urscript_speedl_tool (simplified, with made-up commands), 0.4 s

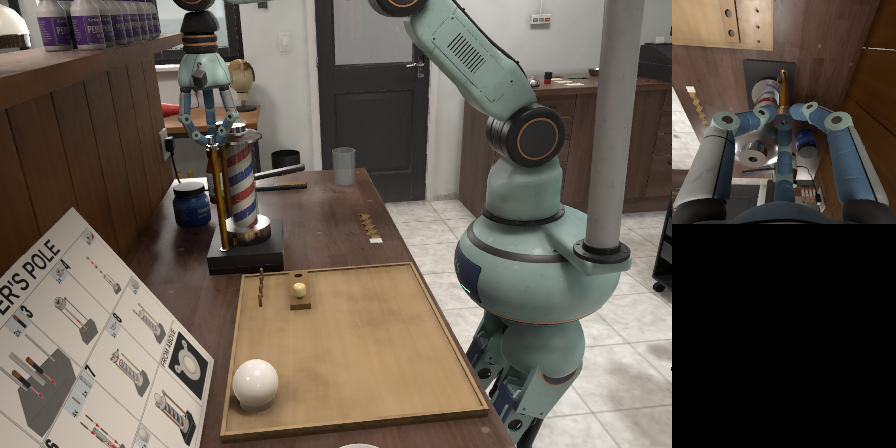R -239 215 955, 0 100 0, -93 0 36, 19, tips 0 -18 146, 15 7 146, -15 10 146. Base. Camera 494, -1 39 92, 100 3 0

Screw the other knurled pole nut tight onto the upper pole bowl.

speedl(in_tool([0.001, 0.001, -0.001, 0.00, 0.00, 2.06]), a=5)
rq_move(248)
set_thumb([0.000, -0.011, 0.005])
set_index([0.010, 0.015, 0.008])
set_middle([-0.012, -0.001, 0.005])
set_base([0.000, 0.000, 0.000])
